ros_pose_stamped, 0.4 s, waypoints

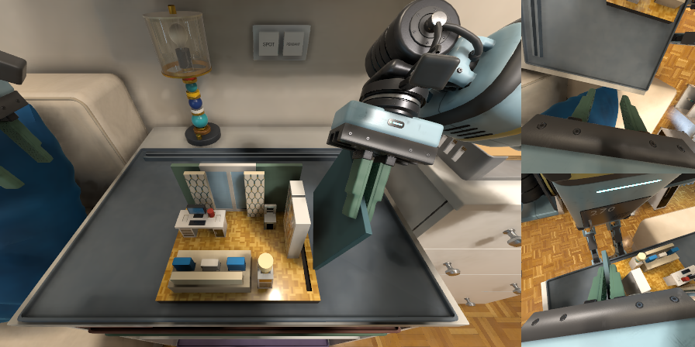R 360 -124 191, -66 27 -70, 18 96 19, 7. L 431 357 197, 1 0 -100, -100 -1 -1, 45. Base. Head 0 45. Camera 223 0 393, 71 0 -71, 0 -100 0
right_pose: {position: {x: 0.3596, y: -0.1238, z: 0.1909}, orientation: {x: -0.050, y: -0.922, z: -0.124, w: 0.364}}
right_gripper: {position: 0.0075}
left_pose: {position: {x: 0.4313, y: 0.3573, z: 0.1968}, orientation: {x: -0.711, y: 0.704, z: -0.002, w: 0.002}}
left_gripper: {position: 0.0453}
base: {forward: 0.0000, left: 0.0000, turn_left: 0.000}
head: {pan: 0.000, tilt: 0.787}

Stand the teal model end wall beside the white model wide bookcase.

right_pose: {position: {x: 0.3413, y: -0.1086, z: 0.1715}, orientation: {x: 0.044, y: -0.921, z: -0.097, w: 0.375}}
right_gripper: {position: 0.0047}
left_pose: {position: {x: 0.4311, y: 0.3572, z: 0.1970}, orientation: {x: -0.711, y: 0.704, z: -0.002, w: 0.002}}
base: {forward: 0.0000, left: 0.0001, turn_left: 0.000}
